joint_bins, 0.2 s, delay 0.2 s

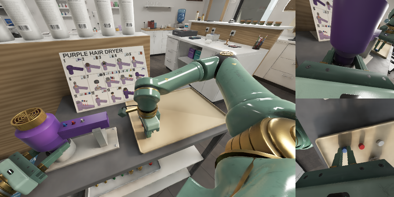R joints 114 60 -104 137 -121 99 -24, 384 -229 18, -1 0 -100, 93 -36 -1, 15. L joints 42 41 -42 114 102 -30 144, 532 43 66, 40 -91 -8, -92 -40 0, 53. Torso joints 205. Base. Head -42 39. Camera 191 -57 409, 58 -52 -62, -67 -75 0

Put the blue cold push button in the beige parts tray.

128 128 128 128 128 128 128 84 128 128 128 128 128 128 128 102 128 128 128 128 128 128
